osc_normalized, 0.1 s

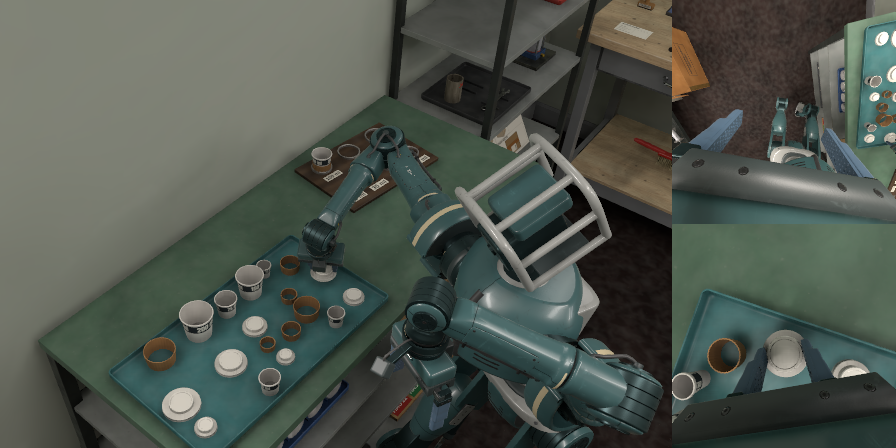R 225 -472 46, -24 -35 -91, -82 57 0, 47. L 378 176 428, 0 0 -100, 0 -100 0, 110. Base. Camera 820 736 1422, -34 -66 -67, -90 44 2

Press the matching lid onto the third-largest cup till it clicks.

[-0.030, -0.063, 0.095, 0.000, 0.000, 0.000, 0.18, 0.000, 0.000, 0.000, 0.000, 0.000, 0.000, -1.00, 0.000, 0.000, 0.000]
